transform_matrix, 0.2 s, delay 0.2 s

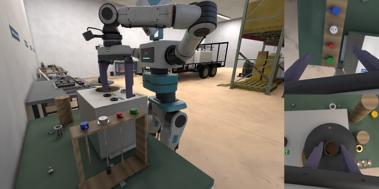R 447 -122 368, 38 -1 -93, -2 -100 0, 48. L 460 360 390, 0 0 -100, 44 -90 0, 128. Base. Camera 576 847 522, -40 -87 -28, -91 42 -2
right matrix: 0.925 -0.018 0.380 0.447 -0.016 -1.000 -0.009 -0.122 0.380 0.003 -0.925 0.368; gripper: 0.048
left matrix: 0.898 0.439 -0.002 0.460 0.439 -0.898 0.003 0.360 -0.001 -0.004 -1.000 0.390; gripper: 0.128
base: 0.000 0.000 0.000

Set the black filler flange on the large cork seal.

right matrix: 0.927 -0.013 0.375 0.413 -0.013 -1.000 -0.004 -0.102 0.376 -0.001 -0.927 0.358; gripper: 0.038
left matrix: 0.898 0.439 -0.001 0.460 0.439 -0.898 0.003 0.360 0.000 -0.003 -1.000 0.391
